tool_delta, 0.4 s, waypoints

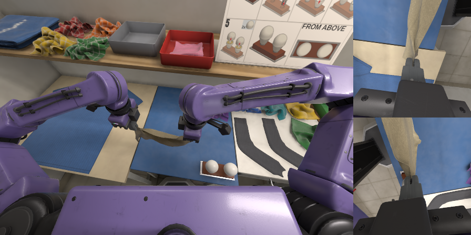R 52 418 178, 0 100 0, 20 0 98, 2. L -174 418 224, 0 100 0, -20 0 -98, 2. Base. Head 0 57. Camera 695, 0 84 54, 100 0 0

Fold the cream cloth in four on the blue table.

R500500500500500500501 L500500500500500500501 B500500500 E501500
